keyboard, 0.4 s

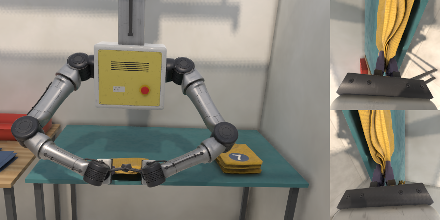R -52 611 1129, -22 40 89, -2 -92 40, 7. L -201 610 1121, 12 40 91, 2 91 -41, 8. Base. Camera 668, 1 29 96, 100 -5 0

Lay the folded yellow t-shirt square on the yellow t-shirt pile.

R> r14 x1 L> a1 r14 x3
